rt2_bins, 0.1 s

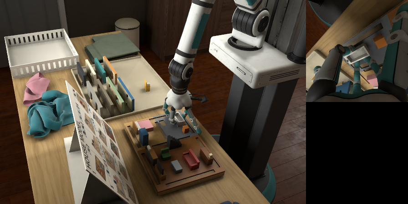R 405 94 49, -9 -8 -99, 100 -1 -9, 33, tips 0 -23 150, 112 -36 130, 15 21 147, -15 20 147, -111 -36 131. Base. Camera 920 954 867, -34 -73 -60, -92 40 3

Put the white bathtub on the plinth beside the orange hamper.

0 128 128 128 128 128 128 226 128 128 128 128 128 128 128 128 128 128 128 128 128 128 128 128 128 128
